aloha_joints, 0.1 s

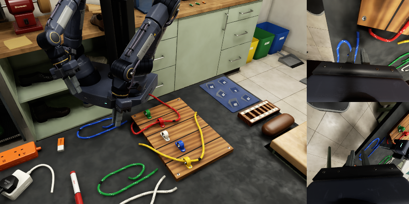R joints 86 -39 102 110 47 60 -11, 358 43 970, 12 40 -91, -16 91 38, 20. L joints 50 6 50 123 -29 40 -16, 399 245 892, 28 -10 -95, 53 84 7, 16. Torso joints 417. Camera 979 638 1558, -72 -28 -64, -36 93 -1
[0.869, 0.106, 0.868, 2.140, -0.506, 0.691, -0.285, 0.15, 1.492, -0.685, 1.782, 1.922, 0.812, 1.052, -0.188, 0.18, 0.417]

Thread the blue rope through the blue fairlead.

[0.846, 0.149, 0.848, 2.153, -0.578, 0.668, -0.235, 0.15, 1.493, -0.685, 1.782, 1.922, 0.812, 1.052, -0.188, 0.18, 0.417]
